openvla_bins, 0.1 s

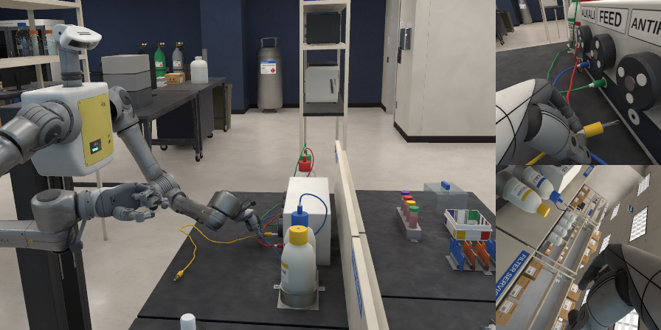R -193 99 1027, 89 12 -44, 46 -34 82, 19, tips 16 26 122, 17 75 123, 7 47 80, -11 44 71. L 57 269 1795, 52 84 16, -14 27 -95, 0, tips 18 -41 122, 19 -60 124, 7 -48 68, -11 -47 60. Base. Camera 772, -3 -96 -27

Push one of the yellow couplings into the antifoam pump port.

128 128 128 128 128 128 45 128 128 128 128 128 128 128 128 128 128 128 128 132 128 127 128 128 128 0 128 128 128 128 128 128 128 128 128 128 128 128 128 128 128
